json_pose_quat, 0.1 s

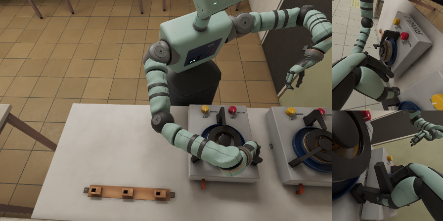R 650 -92 949, 36 36 -86, -46 87 17, 7, tips 14 28 104, 18 47 105, 3 49 104. L 500 215 1027, 49 -12 -86, 18 98 -4, 21, tips 12 -22 105, 18 -56 106, 3 -56 105. Base. Camera 712 -469 1673, -48 21 -85, 45 89 -4
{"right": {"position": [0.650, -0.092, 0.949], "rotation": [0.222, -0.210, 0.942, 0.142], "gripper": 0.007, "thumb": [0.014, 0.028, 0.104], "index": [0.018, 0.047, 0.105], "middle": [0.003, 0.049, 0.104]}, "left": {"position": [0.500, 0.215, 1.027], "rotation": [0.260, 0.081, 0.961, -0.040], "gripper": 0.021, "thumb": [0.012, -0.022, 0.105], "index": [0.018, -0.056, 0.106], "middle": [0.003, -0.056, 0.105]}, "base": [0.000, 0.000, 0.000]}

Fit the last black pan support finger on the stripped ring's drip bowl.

{"right": {"position": [0.645, -0.086, 0.946], "rotation": [0.237, -0.222, 0.941, 0.099], "gripper": 0.000, "thumb": [0.015, 0.045, 0.098], "index": [0.017, 0.033, 0.099], "middle": [0.004, 0.046, 0.103]}, "left": {"rotation": [0.260, 0.080, 0.961, -0.041]}}
